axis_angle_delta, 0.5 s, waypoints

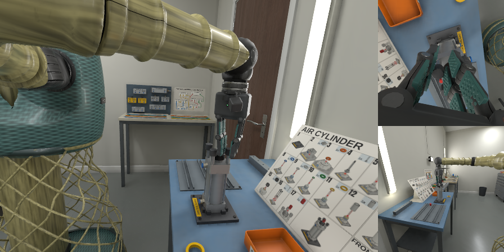R 651 -442 219, 0 0 -100, -82 58 0, 20. Base. Camera 471 -862 376, 16 96 -22, 99 -15 6

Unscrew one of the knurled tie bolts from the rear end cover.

position: 1.0 -0.3 0.0; rotation: -0.01 0.01 1.00 35.3; gripper: 1.2
base: 0.0 0.0 0.0
